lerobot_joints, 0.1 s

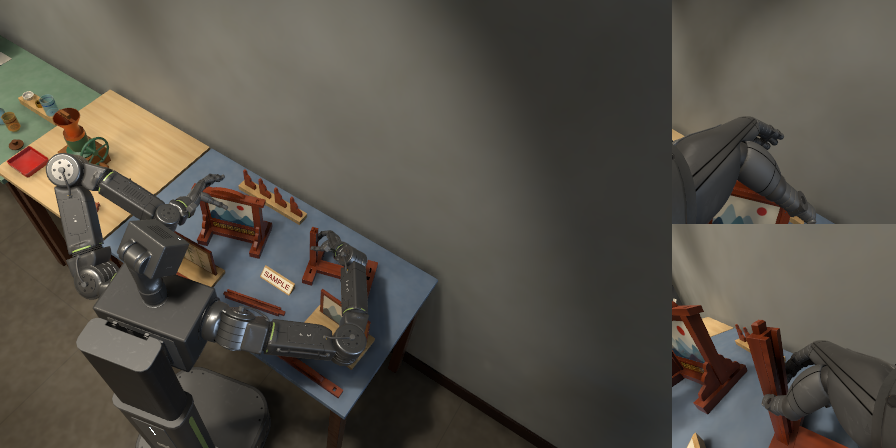R joints 41 71 -45 97 -64 42 -171, 529 -267 951, -8 73 -68, 99 15 4, 25, tips 19 21 105, 17 58 105, 7 57 105, -8 36 47, -18 35 43. L joints 137 34 -107 142 -137 77 -12, 440 1 1208, 56 -68 -47, -83 -50 -26, 81, tips 13 10 103, 18 -89 104, 3 -89 105, -11 -90 102, -24 -88 86. Torso joints 692. Base. Camera -470 -631 2523, 57 17 -81, 34 -94 4
{"right_j1.pos": 40.5, "right_j2.pos": 70.5, "right_j3.pos": -45.1, "right_j4.pos": 97.1, "right_j5.pos": -63.8, "right_j6.pos": 42.2, "right_j7.pos": -171.2, "right_grip.pos": 31, "right_thumb_x.pos": 19.1, "right_thumb_y.pos": 20.6, "right_thumb_z.pos": 104.6, "right_index_x.pos": 17.3, "right_index_y.pos": 58.1, "right_index_z.pos": 105.4, "right_middle_x.pos": 7.4, "right_middle_y.pos": 57.5, "right_middle_z.pos": 105.2, "right_ring_x.pos": -8.1, "right_ring_y.pos": 36.3, "right_ring_z.pos": 47.2, "right_little_x.pos": -18.5, "right_little_y.pos": 35.1, "right_little_z.pos": 42.7, "left_j1.pos": 136.8, "left_j2.pos": 34.5, "left_j3.pos": -106.5, "left_j4.pos": 141.8, "left_j5.pos": -137.1, "left_j6.pos": 77.1, "left_j7.pos": -11.7, "left_grip.pos": 100, "left_thumb_x.pos": 12.7, "left_thumb_y.pos": 10.3, "left_thumb_z.pos": 103.3, "left_index_x.pos": 17.7, "left_index_y.pos": -89.0, "left_index_z.pos": 104.3, "left_middle_x.pos": 3.3, "left_middle_y.pos": -89.5, "left_middle_z.pos": 105.3, "left_ring_x.pos": -10.5, "left_ring_y.pos": -90.1, "left_ring_z.pos": 102.1, "left_little_x.pos": -23.6, "left_little_y.pos": -87.9, "left_little_z.pos": 85.7, "t1.pos": 691.6, "forward.pos": 0.0, "left.pos": 0.0, "turn_left.pos": 0.0}

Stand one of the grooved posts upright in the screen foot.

{"right_j1.pos": 40.9, "right_j2.pos": 70.8, "right_j3.pos": -44.7, "right_j4.pos": 96.5, "right_j5.pos": -63.1, "right_j6.pos": 43.2, "right_j7.pos": -171.5, "right_grip.pos": 41, "right_thumb_x.pos": 15.1, "right_thumb_y.pos": 14.6, "right_thumb_z.pos": 104.6, "right_index_x.pos": 18.3, "right_index_y.pos": 62.1, "right_index_z.pos": 105.4, "right_middle_x.pos": 8.1, "right_middle_y.pos": 60.8, "right_middle_z.pos": 105.1, "right_ring_x.pos": -8.1, "right_ring_y.pos": 36.3, "right_ring_z.pos": 50.2, "right_little_x.pos": -17.9, "right_little_y.pos": 34.4, "right_little_z.pos": 43.3, "left_j1.pos": 136.8, "left_j2.pos": 34.5, "left_j3.pos": -106.5, "left_j4.pos": 141.9, "left_j5.pos": -137.1, "left_j6.pos": 77.2, "left_j7.pos": -11.7, "left_grip.pos": 100, "left_thumb_x.pos": 12.7, "left_thumb_y.pos": 10.3, "left_thumb_z.pos": 103.3, "left_index_x.pos": 17.7, "left_index_y.pos": -89.0, "left_index_z.pos": 104.3, "left_middle_x.pos": 3.3, "left_middle_y.pos": -89.5, "left_middle_z.pos": 105.3, "left_ring_x.pos": -10.5, "left_ring_y.pos": -90.1, "left_ring_z.pos": 102.1, "left_little_x.pos": -23.6, "left_little_y.pos": -87.9, "left_little_z.pos": 85.7, "t1.pos": 691.7, "forward.pos": -0.2, "left.pos": 0.1, "turn_left.pos": 0.0}
